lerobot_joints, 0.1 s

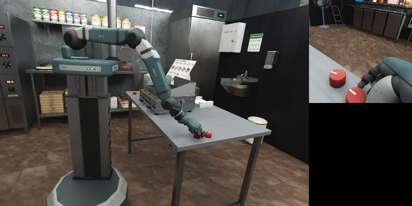R joints -73 81 73 -23 48, 227 674 801, -33 44 -84, 80 60 0, 31, tips 15 15 124, 15 78 125, 6 44 74. Torso joints 774. Base. Camera 1028 383 1205, -96 6 -29, 5 100 6
{"j1.pos": -73.2, "j2.pos": 81.4, "j3.pos": 73.1, "j4.pos": -22.5, "j5.pos": 47.6, "grip.pos": 32, "thumb_x.pos": 15.0, "thumb_y.pos": 15.2, "thumb_z.pos": 124.4, "index_x.pos": 15.3, "index_y.pos": 77.8, "index_z.pos": 125.3, "middle_x.pos": 6.0, "middle_y.pos": 44.1, "middle_z.pos": 73.8, "t1.pos": 774.2, "forward.pos": 0.0, "left.pos": 0.0, "turn_left.pos": 0.0}

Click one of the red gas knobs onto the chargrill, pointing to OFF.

{"j1.pos": -73.1, "j2.pos": 81.4, "j3.pos": 73.2, "j4.pos": -22.6, "j5.pos": 47.6, "grip.pos": 26, "thumb_x.pos": 15.0, "thumb_y.pos": 21.2, "thumb_z.pos": 124.4, "index_x.pos": 15.3, "index_y.pos": 72.8, "index_z.pos": 125.2, "middle_x.pos": 6.0, "middle_y.pos": 44.0, "middle_z.pos": 73.8, "t1.pos": 774.3, "forward.pos": 0.1, "left.pos": 0.0, "turn_left.pos": 0.0}
